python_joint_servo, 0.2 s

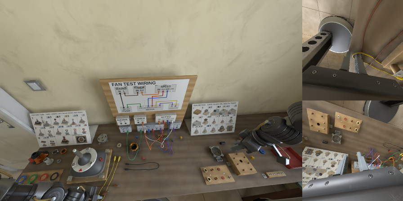R joints 68 89 -71 138 -77 -6 109, 325 -449 352, 17 11 -98, -48 88 1, 28. L joints 42 55 -122 107 -9 -26 26, 205 300 15, 0 -30 -95, 100 0 0, 16. Torso joints 921. Base. Camera 134 -7 864, 74 -6 -67, -7 -100 0
right.servo_j([1.187, 1.552, -1.246, 2.405, -1.346, -0.103, 1.904])
right.gripper.move(0.028)
left.servo_j([0.735, 0.956, -2.136, 1.861, -0.155, -0.454, 0.452])
left.gripper.move(0.016)
torso.move(0.921)
base.move(0.000, 0.000, 0.000)

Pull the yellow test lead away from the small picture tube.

left.gripper.move(0.000)
